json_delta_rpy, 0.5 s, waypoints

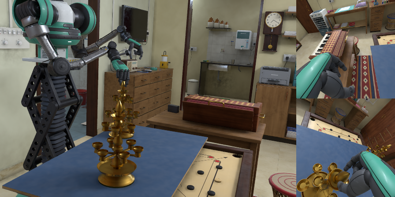R 369 97 331, 3 1 -100, 86 -50 2, 19, tips 16 24 124, 15 70 125, 6 45 63, -10 43 56, -22 42 51. L 279 462 461, 16 -33 -93, -91 -42 0, 28, tips 15 -17 124, 15 -76 126, 7 -43 74, -10 -40 66, -22 -39 60. Base. Camera 1073 -1378 581, -34 92 -20, 93 36 6

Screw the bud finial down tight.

{"right": {"position": {"x": -0.5, "y": 0.3, "z": -0.4}, "rotation": {"roll": -0.9, "pitch": 1.1, "yaw": 49.8}, "thumb": {"thumb_x": -1.0, "thumb_y": -1.2, "thumb_z": 0.0}, "index": {"index_x": 0.0, "index_y": -0.1, "index_z": 0.0}, "middle": {"middle_x": 0.0, "middle_y": -1.1, "middle_z": 10.3}, "ring": {"ring_x": 0.1, "ring_y": -2.3, "ring_z": 5.9}, "little": {"little_x": 0.8, "little_y": -1.9, "little_z": 7.3}}, "left": {"position": {"x": 0.0, "y": -0.6, "z": 0.3}, "grip": 0.30, "thumb": {"thumb_x": 0.1, "thumb_y": -0.1, "thumb_z": 0.0}, "index": {"index_x": 0.0, "index_y": 0.2, "index_z": -0.1}, "middle": {"middle_x": 0.0, "middle_y": -0.3, "middle_z": -0.2}, "little": {"little_x": 0.5, "little_y": -0.3, "little_z": -0.6}}, "base": {"forward": -0.1, "left": 0.1, "turn_left": 0.0}}
